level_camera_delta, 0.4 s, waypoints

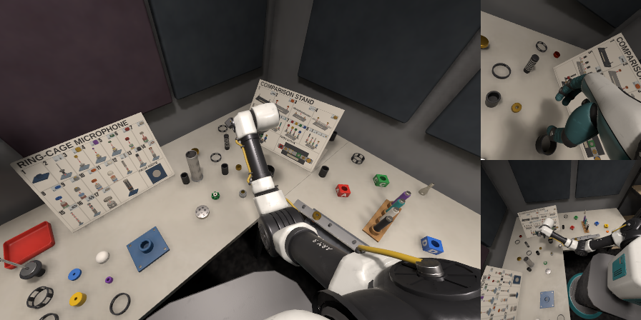R 43 542 577, 0 100 0, -13 0 99, 44, tips 15 17 124, 23 77 125, 6 76 125, -10 40 66, -21 39 60. Base. Head -18 48. Camera 736, 0 75 67, 100 0 0

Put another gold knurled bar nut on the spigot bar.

R451565525500474500499t500500500i500500500m500500500r500500499l500500500 B499500500 E503500
